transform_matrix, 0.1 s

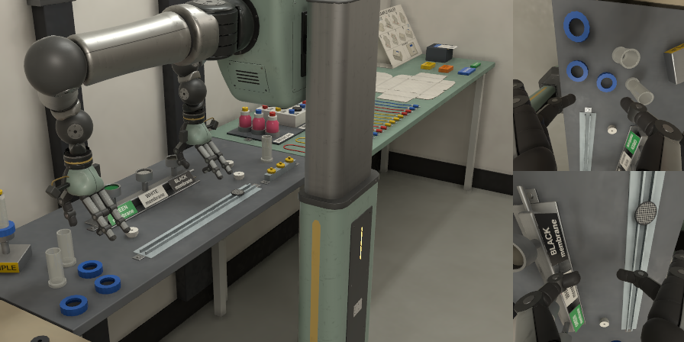R 383 -84 91, 0 1 -100, -100 0 0, 49, tips 0 -34 130, 23 102 129, 0 33 132, -23 102 129. L 315 398 137, 0 0 -100, 100 1 0, 66, tips 0 42 141, 23 -103 129, 0 -41 142, -23 -100 131. Base. Camera -738 1305 806, 51 -77 -38, -84 -55 -1
right matrix: -0.004 -1.000 0.001 0.383 -1.000 0.004 0.008 -0.084 -0.008 -0.001 -1.000 0.091; gripper: 0.049; thumb: 0.000 -0.034 0.130; index: 0.023 0.102 0.129; middle: 0.000 0.033 0.132; ring: -0.023 0.102 0.129
left matrix: -0.006 1.000 -0.001 0.315 1.000 0.006 0.000 0.398 0.001 -0.001 -1.000 0.137; gripper: 0.066; thumb: 0.000 0.042 0.141; index: 0.023 -0.103 0.129; middle: 0.000 -0.041 0.142; ring: -0.023 -0.100 0.131
base: 0.000 0.000 0.000

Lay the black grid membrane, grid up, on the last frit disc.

right matrix: -0.004 -1.000 -0.002 0.344 -1.000 0.004 0.007 -0.114 -0.007 0.002 -1.000 0.072; gripper: 0.050; thumb: 0.000 -0.035 0.130; index: 0.023 0.102 0.130
left matrix: -0.006 1.000 -0.001 0.315 1.000 0.006 0.001 0.398 0.001 -0.001 -1.000 0.137; thumb: 0.000 0.043 0.141; index: 0.023 -0.102 0.129; ring: -0.023 -0.104 0.128
